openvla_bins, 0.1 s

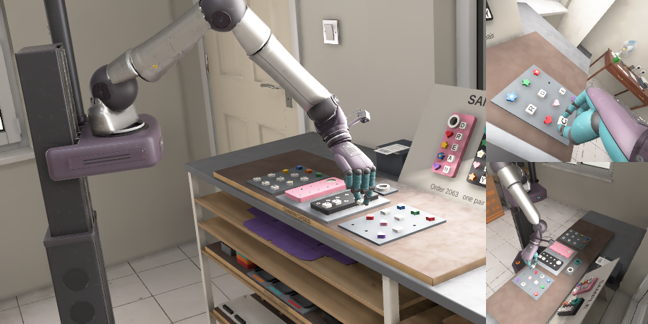R 282 85 1553, 10 95 29, 48 21 -85, 6, tips 15 31 125, 16 59 126, 6 45 62, -10 42 56, -22 42 51. Base. Camera 639, -10 -95 -29

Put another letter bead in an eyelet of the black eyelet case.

123 125 143 128 128 128 0 128 128 128 128 128 128 128 128 128 128 128 128 128 128 128 128 128 128
